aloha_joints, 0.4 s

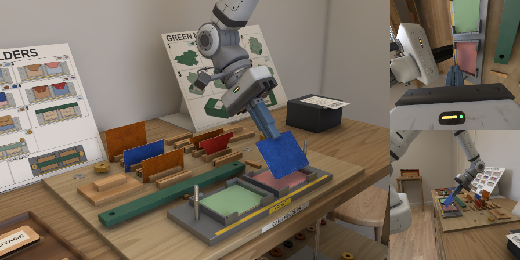R joints 3 37 109 6 75 -85, 422 4 936, -66 13 -74, 73 -15 -67, 0. Torso joints 524. Base. Camera 101 644 1191, 59 -74 -33, -79 -62 -2
[0.050, 0.652, 1.905, 0.104, 1.313, -1.479, 0.00, 0.524, 0.000, 0.000, 0.000]

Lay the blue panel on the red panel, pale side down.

[0.049, 0.661, 1.912, 0.105, 1.296, -1.480, 0.00, 0.524, 0.000, 0.000, 0.000]
